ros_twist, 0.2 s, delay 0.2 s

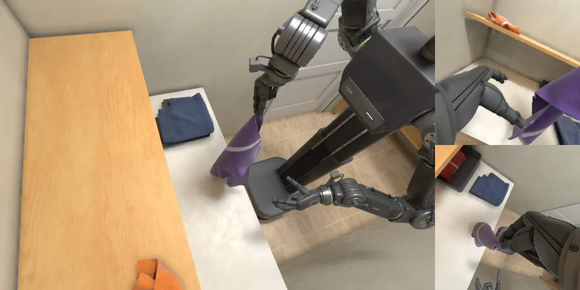R 536 -19 563, 12 47 -87, -23 -84 -49, 0, tips 9 32 105, 20 39 105, 6 42 107, -8 36 47, -18 35 43. L 450 166 330, 47 -75 -47, -83 -55 4, 81, tips 13 11 103, 20 -89 104, 6 -89 106, -9 -34 56, -18 -33 51. Base. Camera 809 244 980, -27 -40 -87, -93 33 14

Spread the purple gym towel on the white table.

right_twist: {linear: {x: -0.003, y: 0.017, z: -0.004}, angular: {x: 0.03, y: -0.02, z: -0.04}}
right_gripper: {position: 0.000}
right_thumb: {thumb_x: 0.000, thumb_y: 0.000, thumb_z: 0.000}
right_index: {index_x: 0.000, index_y: 0.000, index_z: 0.000}
right_middle: {middle_x: 0.000, middle_y: 0.000, middle_z: 0.000}
right_ring: {ring_x: 0.000, ring_y: 0.000, ring_z: 0.000}
right_little: {little_x: 0.000, little_y: 0.000, little_z: 0.000}
left_twist: {linear: {x: -0.018, y: -0.006, z: 0.005}, angular: {x: -0.05, y: -0.07, z: 0.23}}
left_gripper: {position: 0.065}
left_thumb: {thumb_x: 0.000, thumb_y: -0.052, thumb_z: 0.006}
left_index: {index_x: 0.000, index_y: 0.047, index_z: 0.002}
left_middle: {middle_x: 0.000, middle_y: 0.047, middle_z: 0.000}
left_ring: {ring_x: 0.000, ring_y: 0.000, ring_z: 0.000}
left_little: {little_x: 0.000, little_y: 0.000, little_z: 0.000}
cmd_vel: {linear: {x: 0.000, y: 0.000}, angular: {z: 0.00}}
